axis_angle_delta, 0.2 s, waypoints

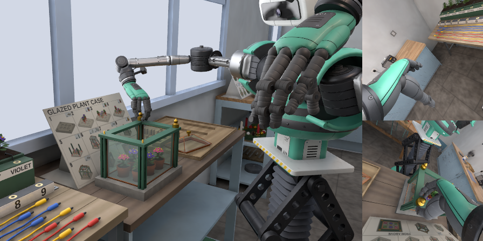R 436 -398 211, 0 0 -100, -59 81 0, 31, tips 15 24 124, 24 70 125, 6 70 125, -10 41 66, -21 39 60. L 299 484 450, 0 1 -100, -91 -42 0, 96, tips 15 12 123, 21 -106 124, 4 -106 125, -13 -107 122, -28 -104 102. Base. Camera 528 887 550, -19 -95 -26, -98 18 5

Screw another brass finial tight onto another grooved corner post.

right position: -0.1 0.0 -0.1; rotation: -0.63 0.72 -0.28 0.1; gripper: 3.2; thumb: -0.1 0.0 0.0; index: 0.0 0.0 0.0; middle: 0.0 0.0 0.0; ring: 0.0 0.0 0.0; little: 0.0 0.1 -0.1
left position: 0.0 0.0 0.0; rotation: -0.89 -0.41 -0.19 0.1
base: 0.0 0.1 0.0
